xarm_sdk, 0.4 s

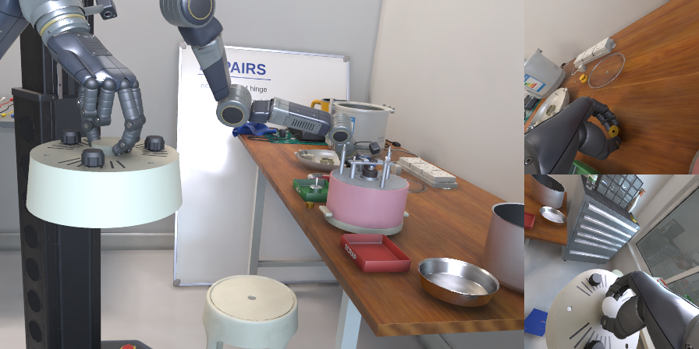R 408 -267 306, 0 0 -100, 99 15 0, 32, tips 14 23 124, 24 69 125, 6 71 125, -10 43 56, -22 42 51. L 371 676 16, 0 0 -100, -12 -99 0, 15, tips 15 -32 124, 24 -63 125, 5 -62 124, -10 -43 56, -22 -42 51. Base. Camera 927 -674 460, -53 80 -28, 81 58 9
right.set_servo_cartesian([408.2, -267.4, 306.0, -179.9, 0.0, 98.4])
right.set_gripper_position(281)
right.move_thumb(14.4, 23.4, 124.1)
right.move_index(23.8, 69.4, 125.1)
right.move_middle(5.9, 70.9, 125.2)
right.move_ring(-10.0, 43.0, 55.7)
right.move_little(-21.8, 41.6, 50.9)
left.set_servo_cartesian([371.2, 675.9, 16.2, 180.0, 0.1, -6.7])
left.set_gripper_position(136)
left.move_thumb(14.5, -31.8, 123.8)
left.move_index(23.7, -62.7, 124.9)
left.move_middle(5.5, -61.6, 124.0)
left.move_ring(-10.3, -43.0, 55.7)
left.move_little(-22.0, -41.6, 51.0)
base.move(0.0, 0.0, 0.0)

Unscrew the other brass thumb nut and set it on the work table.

right.set_servo_cartesian([408.1, -267.4, 306.6, -179.9, 0.0, 98.4])
right.set_gripper_position(147)
right.move_thumb(17.0, 50.5, 116.0)
right.move_index(21.8, 55.6, 121.2)
right.move_middle(6.1, 57.6, 120.5)
right.move_ring(-10.4, 42.6, 55.7)
right.move_little(-21.1, 40.7, 51.6)
left.set_servo_cartesian([371.2, 675.8, 16.1, 179.9, 0.1, -6.7])
left.set_gripper_position(212)
left.move_thumb(14.3, -27.5, 124.1)
left.move_index(23.7, -66.6, 125.1)
left.move_middle(5.5, -65.5, 124.3)
left.move_ring(-10.7, -42.5, 56.2)
left.move_little(-21.4, -41.1, 51.4)
